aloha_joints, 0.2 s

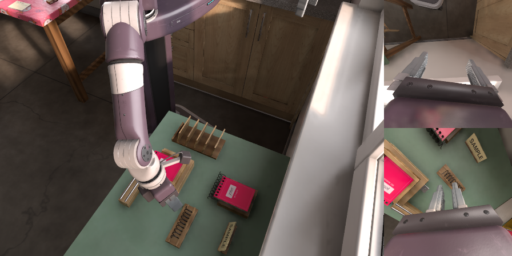R joints 43 55 46 31 28 44 42, 497 -501 100, 31 15 -94, 93 -28 26, 22. L joints 19 24 11 110 0 35 -19, 408 309 272, 0 0 -100, 0 100 0, 94. Torso joints 818. Base. Camera 723 -688 796, -40 46 -79, 75 66 0
[0.338, 0.413, 0.191, 1.924, 0.001, 0.613, -0.339, 1.00, 0.756, 0.966, 0.798, 0.543, 0.483, 0.766, 0.734, 0.23, 0.818, 0.000, 0.000, 0.000]

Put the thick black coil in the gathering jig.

[0.338, 0.413, 0.191, 1.924, 0.001, 0.614, -0.339, 1.00, 0.704, 1.076, 0.728, 0.444, 0.366, 0.733, 0.489, 0.23, 0.818, 0.000, 0.000, 0.000]
